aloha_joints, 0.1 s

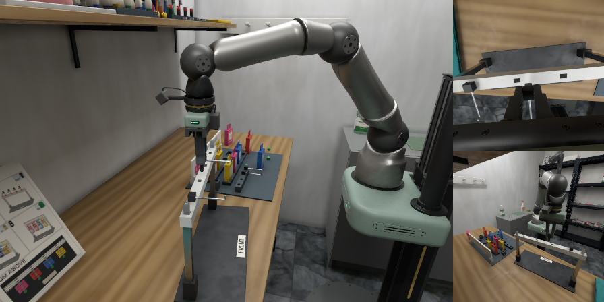R joints -40 38 -4 64 2 79 27, 533 379 286, 0 -1 -100, 16 -99 1, 15. Torso joints 519. Base. Camera 306 994 573, 24 -89 -38, -96 -26 1
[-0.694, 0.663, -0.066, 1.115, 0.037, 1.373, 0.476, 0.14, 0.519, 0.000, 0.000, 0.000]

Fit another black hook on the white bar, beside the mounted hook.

[-0.711, 0.710, -0.061, 1.053, 0.036, 1.388, 0.491, 0.00, 0.519, 0.000, 0.000, 0.000]
